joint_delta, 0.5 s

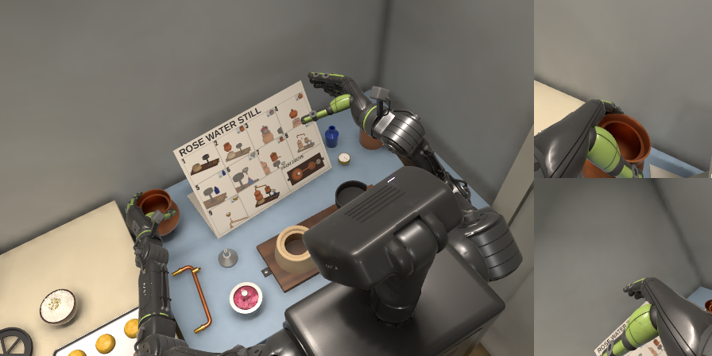R joints 38 27 -9 140 22 -87 101, 494 -158 502, 64 72 -26, 76 -65 8, 96, tips 15 -12 123, 21 106 124, 4 106 125, -13 107 122, -28 104 102. L joints 40 28 -47 56 -3 -9 113, 712 225 120, 57 -62 -53, -79 -58 -17, 88, tips 14 9 123, 22 -98 125, 3 -89 126, -12 -96 122, -28 -104 103. Torso joints 468. Base. Camera -159 243 1274, 54 -23 -81, -49 -87 -9

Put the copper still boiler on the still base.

L505514487522515485502486t500459503i499524501m502522496r500506501l500506504 B500500500
